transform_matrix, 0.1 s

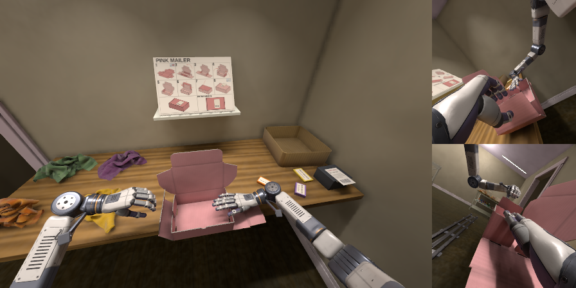R 484 -145 827, -11 59 -80, 9 81 58, 29, tips 56 104 74, 27 143 97, 4 153 102, -18 145 98, -40 124 82. L 477 176 971, 4 -63 -78, -4 77 -63, 35, tips 15 -22 124, 21 -72 125, 4 -72 125, -13 -73 122, -28 -77 109. Base. Camera 136 -16 1461, 82 -14 -55, -17 -98 0
right matrix: -0.990 0.088 -0.111 0.484 0.005 0.807 0.590 -0.145 0.142 0.584 -0.799 0.827; gripper: 0.029; thumb: 0.056 0.104 0.074; index: 0.027 0.143 0.097; middle: 0.004 0.153 0.102; ring: -0.018 0.145 0.098; little: -0.040 0.124 0.082
left matrix: -0.998 -0.043 0.040 0.477 -0.059 0.774 -0.630 0.176 -0.004 -0.631 -0.775 0.971; gripper: 0.035; thumb: 0.015 -0.022 0.124; index: 0.021 -0.072 0.125; middle: 0.004 -0.072 0.125; ring: -0.013 -0.073 0.122; little: -0.028 -0.077 0.109
base: 0.000 0.000 0.000

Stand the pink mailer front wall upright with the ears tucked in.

right matrix: -0.986 0.101 -0.136 0.481 0.002 0.808 0.589 -0.146 0.169 0.580 -0.797 0.822; gripper: 0.030; thumb: 0.056 0.104 0.075; middle: 0.004 0.154 0.102; little: -0.039 0.122 0.085
left matrix: -0.998 -0.040 0.044 0.479 -0.059 0.757 -0.651 0.182 -0.007 -0.653 -0.758 0.928; gripper: 0.036; thumb: 0.015 -0.021 0.124; little: -0.028 -0.075 0.109
